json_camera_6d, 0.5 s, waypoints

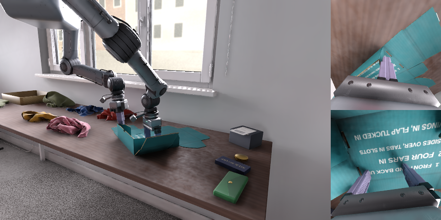R -62 154 958, 3 96 27, -54 -21 82, 90. L -230 72 1028, 10 98 15, 40 -18 90, 0. Base. Camera 387, 4 -97 -23
{"right": {"position": [-0.062, 0.154, 0.958], "rotation": [-0.842, 0.170, -0.511, -0.538, -0.210, 0.816], "gripper": 0.090}, "left": {"position": [-0.230, 0.072, 1.028], "rotation": [-0.910, 0.032, 0.414, 0.402, -0.181, 0.898], "gripper": 0.000}, "base": [0.000, 0.000, 0.000]}

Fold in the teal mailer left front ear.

{"right": {"position": [-0.064, 0.161, 0.959], "rotation": [-0.843, 0.175, -0.508, -0.536, -0.207, 0.818], "gripper": 0.090}, "left": {"position": [-0.222, 0.102, 0.996], "rotation": [-0.726, -0.027, 0.687, 0.680, -0.181, 0.711], "gripper": 0.000}, "base": [0.000, 0.000, 0.000]}
